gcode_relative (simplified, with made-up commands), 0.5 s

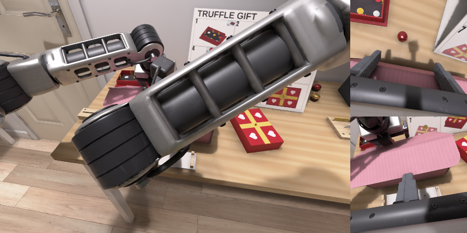R 366 81 946, 79 2 -61, 2 -100 0, 0. L 582 135 872, 49 0 -87, 2 -100 1, 110. Base. Head 9 45. Camera 119 13 1198, 70 11 -70, 16 -99 0

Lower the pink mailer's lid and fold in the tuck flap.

T1 G91 G1 X27.7 Y0.0 Z-31.1 A-0.2 B3.0 C0.2 S0.0
